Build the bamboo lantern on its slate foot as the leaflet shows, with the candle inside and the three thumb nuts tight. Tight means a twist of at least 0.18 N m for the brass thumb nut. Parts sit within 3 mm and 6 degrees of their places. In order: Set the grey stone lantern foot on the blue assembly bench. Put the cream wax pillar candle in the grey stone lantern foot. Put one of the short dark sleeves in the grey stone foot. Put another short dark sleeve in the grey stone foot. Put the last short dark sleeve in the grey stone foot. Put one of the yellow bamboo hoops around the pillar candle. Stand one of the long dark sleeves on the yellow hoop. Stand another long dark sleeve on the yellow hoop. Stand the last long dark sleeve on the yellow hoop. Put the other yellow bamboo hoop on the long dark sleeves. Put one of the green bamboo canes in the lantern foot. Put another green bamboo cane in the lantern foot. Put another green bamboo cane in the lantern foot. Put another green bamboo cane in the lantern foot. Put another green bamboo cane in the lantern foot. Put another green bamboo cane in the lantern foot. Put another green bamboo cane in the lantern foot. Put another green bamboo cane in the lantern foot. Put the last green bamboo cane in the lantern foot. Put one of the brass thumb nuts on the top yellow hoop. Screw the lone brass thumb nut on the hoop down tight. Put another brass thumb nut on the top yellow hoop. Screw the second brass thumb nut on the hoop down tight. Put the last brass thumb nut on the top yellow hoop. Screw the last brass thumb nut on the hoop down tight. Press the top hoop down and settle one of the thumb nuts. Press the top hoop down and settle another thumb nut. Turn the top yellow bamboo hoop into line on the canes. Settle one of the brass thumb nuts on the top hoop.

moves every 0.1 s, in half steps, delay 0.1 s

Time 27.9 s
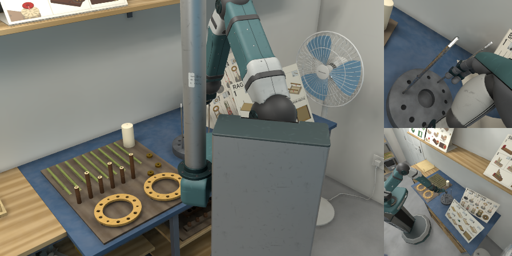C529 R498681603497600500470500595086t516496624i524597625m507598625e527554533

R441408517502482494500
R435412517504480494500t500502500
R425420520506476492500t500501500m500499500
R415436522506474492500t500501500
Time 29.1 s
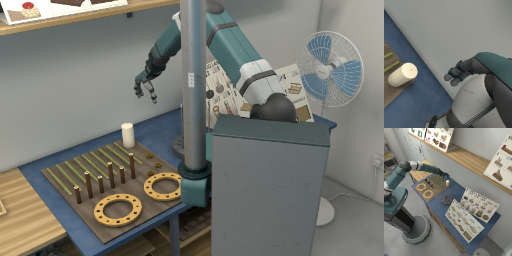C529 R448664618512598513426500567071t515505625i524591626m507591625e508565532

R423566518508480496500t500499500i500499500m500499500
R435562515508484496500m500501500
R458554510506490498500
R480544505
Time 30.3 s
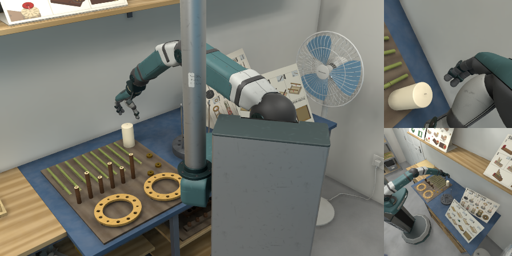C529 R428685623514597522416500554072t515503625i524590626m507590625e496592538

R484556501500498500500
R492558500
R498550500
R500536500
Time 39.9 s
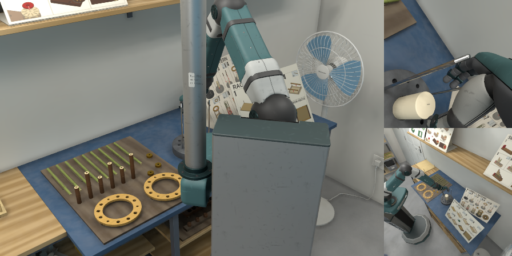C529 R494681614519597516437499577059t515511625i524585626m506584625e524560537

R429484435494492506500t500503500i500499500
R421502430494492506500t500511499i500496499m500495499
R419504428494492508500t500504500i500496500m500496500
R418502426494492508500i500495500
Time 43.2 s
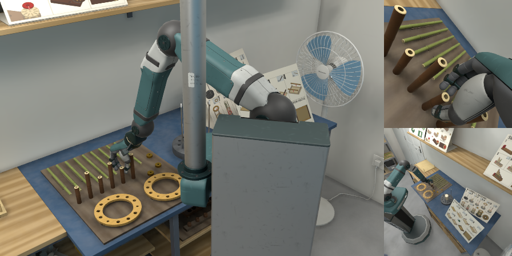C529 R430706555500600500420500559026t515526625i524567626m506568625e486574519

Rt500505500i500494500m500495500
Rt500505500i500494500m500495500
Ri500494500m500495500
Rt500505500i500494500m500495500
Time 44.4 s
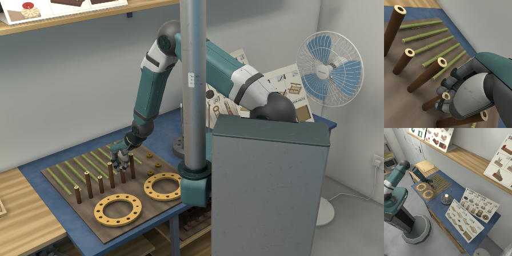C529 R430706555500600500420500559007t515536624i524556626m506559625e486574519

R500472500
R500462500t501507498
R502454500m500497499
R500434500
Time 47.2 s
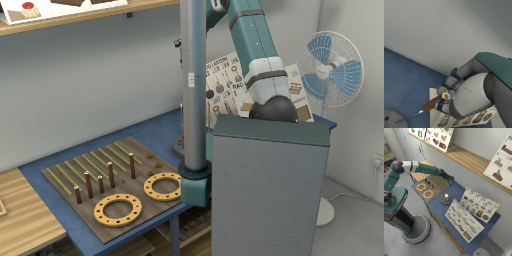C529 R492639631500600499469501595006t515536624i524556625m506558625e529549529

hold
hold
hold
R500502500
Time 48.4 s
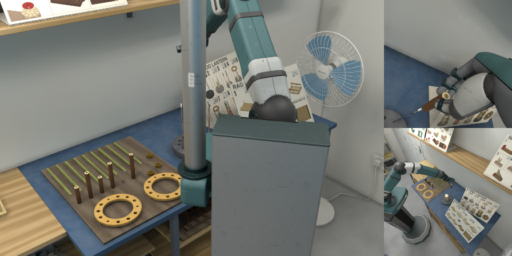C529 R493645633500600500470500595006t516536624i524556626m506558625e529552532

R500512500
R500510500
R500510500
R500512500
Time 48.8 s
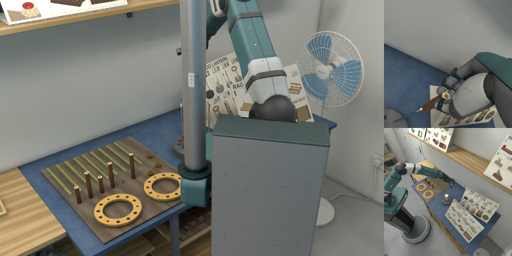C529 R493647633500600500470500595006t516536624i524556626m506558625e529553532

R500512500
R500512500
R500510500
R500508500
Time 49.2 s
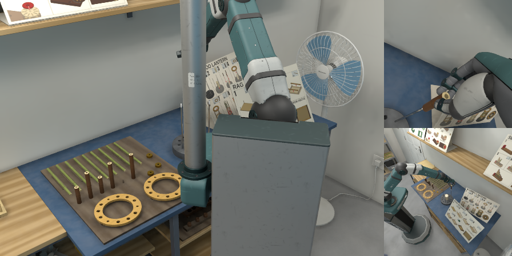C529 R493650633500600500470500595006t516536624i524556626m506558625e529554533

Rt501509497
hold
hold
R502514498t501507498i499495498m500498499
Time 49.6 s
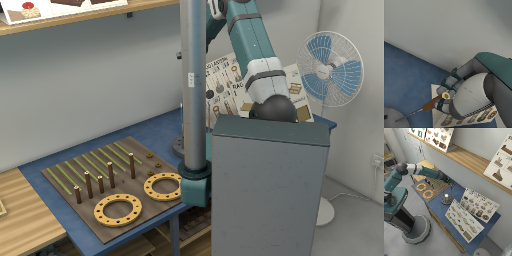C529 R493651633500600500470500595006t516536624i524556626m506558625e529554534

R502528498500498498500t501506499m500499500
R502530500502490494500t501505499i499496499
R500526500501484488500
R498522498503476484500
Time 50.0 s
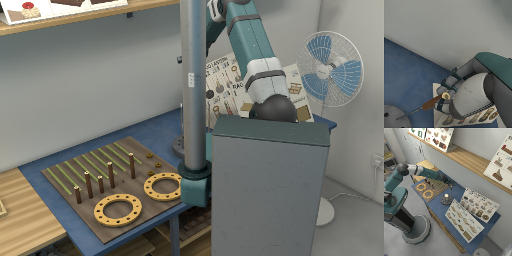C529 R493655633502600500467500594007t516535624i524556625m506559625e528556535

R498522498503472482500t501505499
R498522498503470480500t501504499
R498522500503470480500i499497499
R498522498503470480500
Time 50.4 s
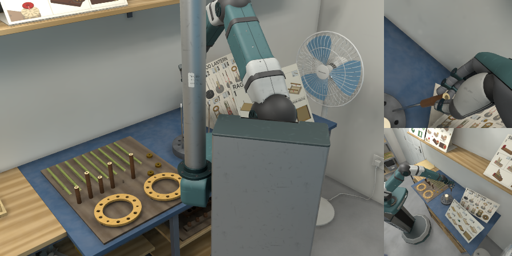C529 R493660633515599504450504586007t516535625i524556626m506559625e527559537

R498522498503470480500
R498522498503470480500
R498522498503468480500
R498524496503468480500
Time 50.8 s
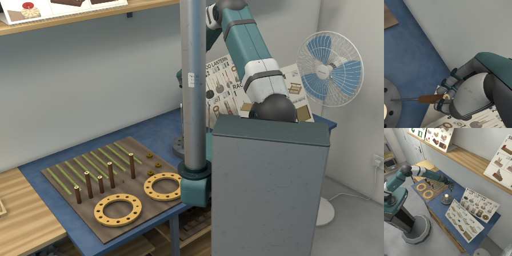C529 R493665633528595511433511573008t516535625i524556626m506559626e525562539

R498524496503468480500
R500524498503470482500
R502524498503470482500
R502532498503472484500
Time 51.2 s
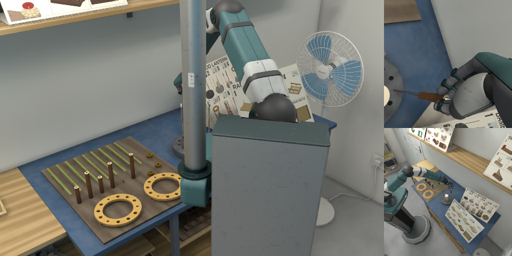C529 R493670632537590521420520556008t516534625i524556626m506559626e523564540

R502544498503476486500
R502562500502486492500
R502572500500494496500
R502578500
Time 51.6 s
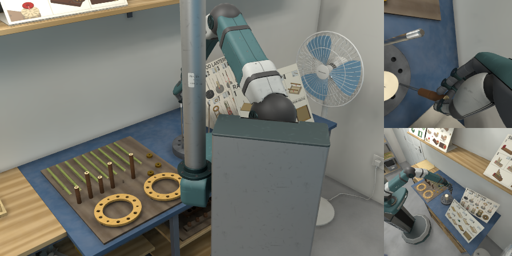C529 R493679632542586530414527542009t516534625i524557626m506559626e522569543

R502578500
R502568502
R502556500
R502538500
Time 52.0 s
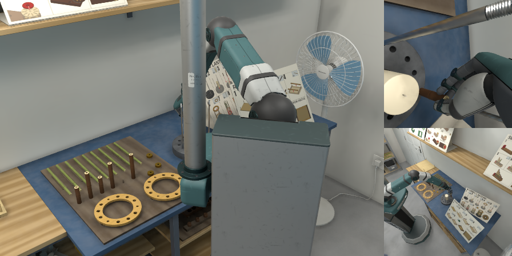C529 R493694632542586530413528541009t516534625i524557626m506559626e520580547

R502524500
R502512500
R502504502
hold
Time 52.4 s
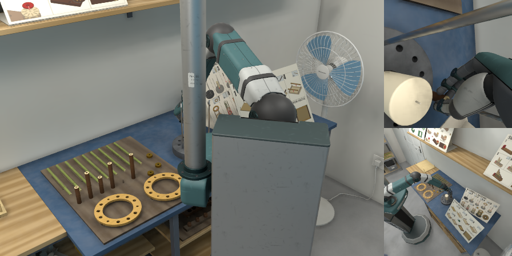C529 R493700632542586530413528542009t516534625i524556626m506559626e519584549

hold
Rt500503499i500499499m500499499
Rt500501500i500501500m500501500
Rt500498500i500502500m500503500
Rt500496500i500504500m500504500
Rt500491500i501511500m500509500
Rt500493500i500512500m500506500
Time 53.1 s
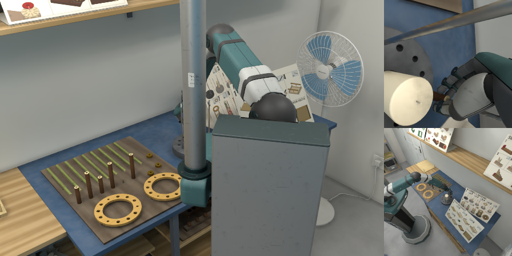C529 R493700632542586530413528542015t516531625i524559625m506562625e519584549

Rt499496500i500508500
Rt499500499i499502500
Ri500499500
Ri500498500
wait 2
R500480500
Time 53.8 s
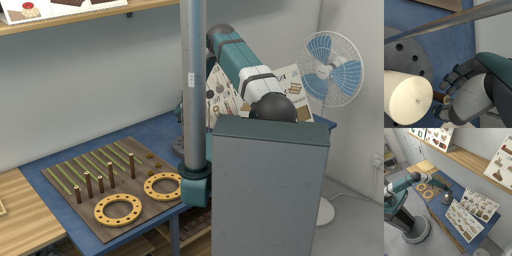C529 R493700633542586530413528542026t515526624i524567625m507567626e519584549

R500460500
R500440498
R502426498
R502406500
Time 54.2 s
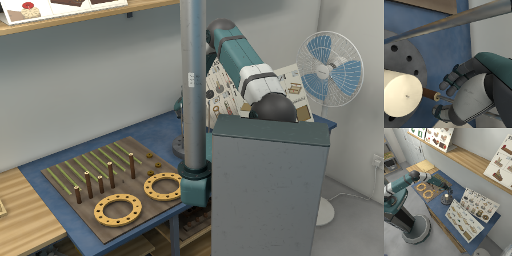C529 R493693632542586530413528542026t515526624i524567625m507567626e520579547

R500392500
R498386496
R491390488500502502500
R473406469498502506500
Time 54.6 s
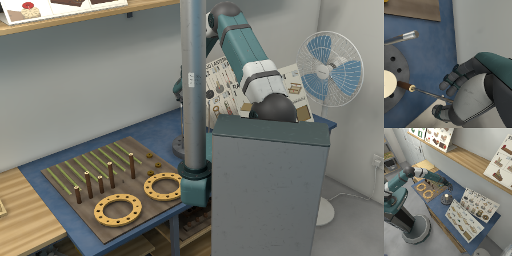C529 R493671632542586530413527542026t515526624i524567625m507567626e522565540

R453432446496504508500
R439468429496504510500
R430500419497504512500
R428518417495506514500
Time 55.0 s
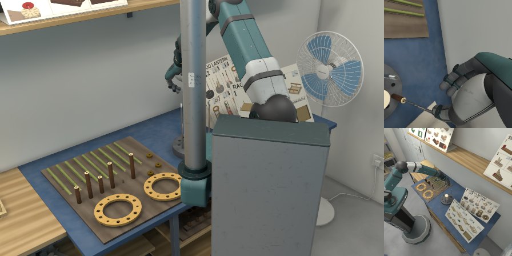C529 R484657622537588529413523543026t515526624i524567625m507567626e521554530

R426522417495506514500
R424522415495504514500
R424524415493502512500
R424524415493502512500
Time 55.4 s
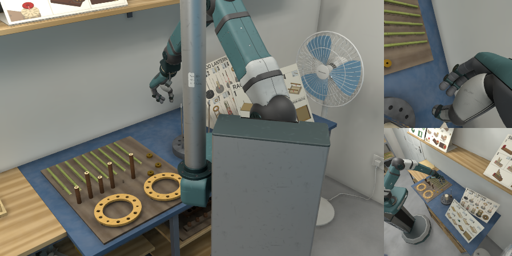C529 R468661604529593524412515546026t515526624i524567625m507567626e516550524

R424524415493502512500t500499500i500501500
R424522415493502514500
R424522413493502514500
R424524413491500512500
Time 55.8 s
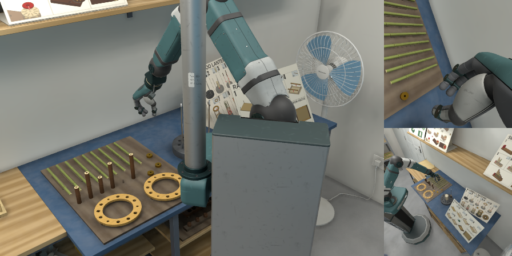C529 R453666586521596519412510546027t515526624i524568625m507567626e510550518

R424524413491500512500
R424524413491500512500
R426524413491500512500m500501500
R424524413489500513500
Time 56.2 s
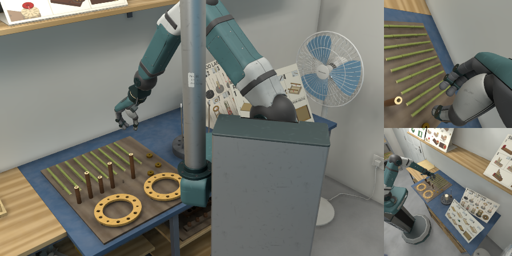C529 R437671568512598513412505546027t515525624i524568625m507567626e502551513

R424524415488502511500
R426530417488502511500
R430536421488500511500
R447552438492500508500
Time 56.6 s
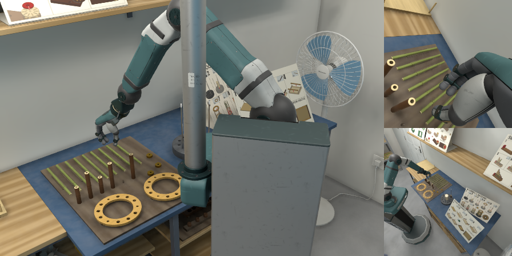C529 R421677551504600505412502547028t515525624i524568625m507568626e493556508

R466564458494500506500
R483558479
R494542490
R500522496
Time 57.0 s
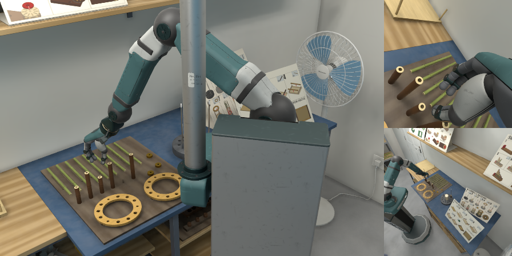C529 R413689541500600500412500547028t515525624i524568625m507568626e485564507

hold
hold
hold
R500518500
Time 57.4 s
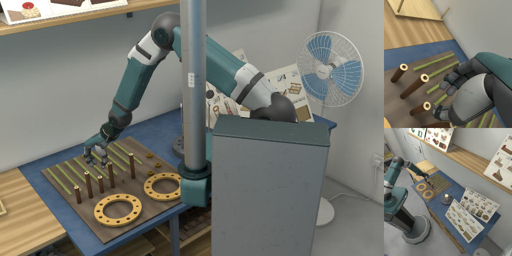C529 R413692541500600500412500547028t515525624i524568625m507568626e484566507

R500540500
R500556500
R500558500
R500548500
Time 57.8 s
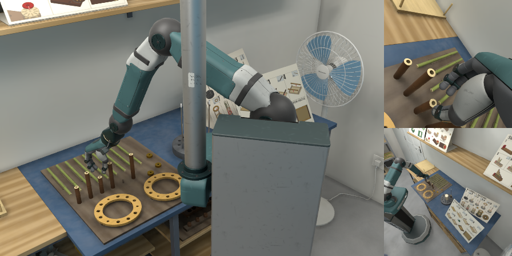C529 R413699541500600500412500547028t515525624i524568625m507568626e481571509

R502532500
R502516500
hold
hold
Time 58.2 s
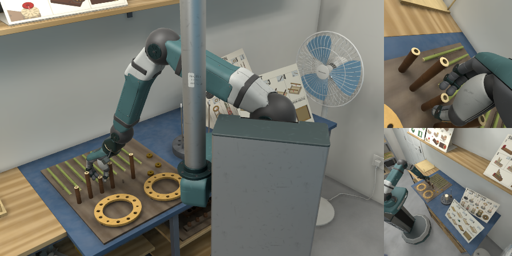C529 R413706541500600500412500547028t515525624i524568625m507568626e479577510

Rt500504500i500495500m500494500
hold
Rt500504500i500495500m500494500
Rt500504500i500494500m500494500
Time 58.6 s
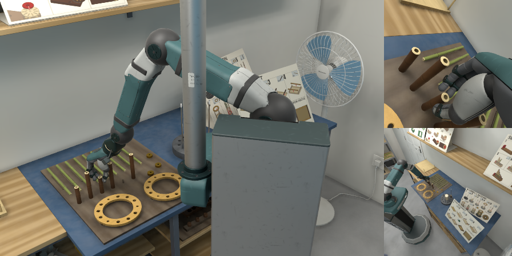C529 R413706541500600500412500547020t515529624i524564625m507563626e479577510

Ri500495500m500494500
Rt500503501i500494500m500494500
Rt500504501i500494500m500494500
Rt500505500i500494500m500494500
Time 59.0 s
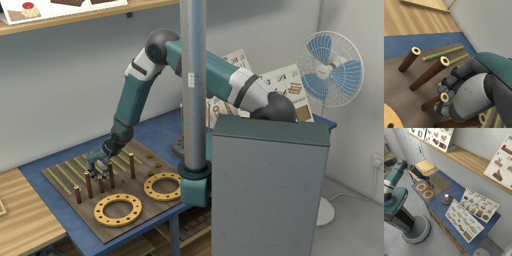C529 R413706541500600500412500547011t515532625i524558626m507557626e479577510

Rt500503499i499498499m500498499
Rt500507498i499497499m500498498
Rt501511496i498496498m499496497
Rt501512496
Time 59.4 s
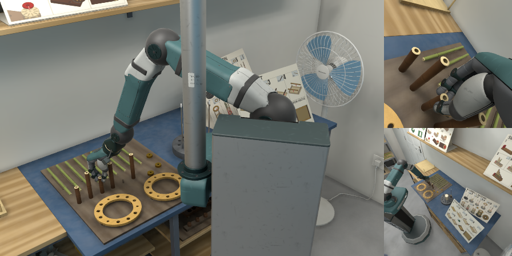C529 R413706541500600500412500547008t515532625i524556626m507555626e479577510

Ri499494498m499495498
hold
Rt500509498i499493498
hold
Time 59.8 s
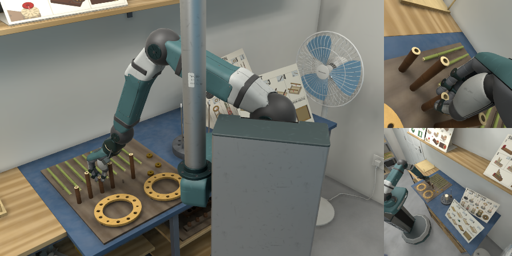C529 R413706541500600500412500547006t516535624i524556626m506555625e479577510

hold
hold
R500486500
R500470500
